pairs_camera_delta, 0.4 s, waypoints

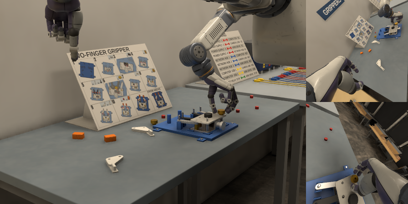R 239 25 1407, 2 97 23, 100 -3 5, 30, tips 15 24 125, 24 69 125, 6 69 125, -10 40 66, -21 39 59. L -174 -108 888, 2 97 24, 20 23 -95, 17, tips 15 -25 124, 15 -70 126, 7 -44 74, -10 -40 66, -22 -39 59. Base. Camera 1233, -2 -97 -24

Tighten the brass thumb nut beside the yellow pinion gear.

R: position x=+1 y=+3 z=+2 rotation rx=+0.1 ry=-36.6 rz=-9.1 thumb thumb_x=+0 thumb_y=+0 thumb_z=+0 index index_x=+0 index_y=+0 index_z=+0 middle middle_x=+0 middle_y=+0 middle_z=+0 ring ring_x=+0 ring_y=+0 ring_z=-1 little little_x=+0 little_y=+0 little_z=+0 | L: position x=+1 y=+0 z=+0 grip=+1 thumb thumb_x=+0 thumb_y=+0 thumb_z=+0 index index_x=+0 index_y=+0 index_z=+0 middle middle_x=+0 middle_y=+0 middle_z=+0 ring ring_x=+0 ring_y=+0 ring_z=+0 little little_x=+1 little_y=+0 little_z=-1 | base forward=+0 left=+0 turn_left=+0.0
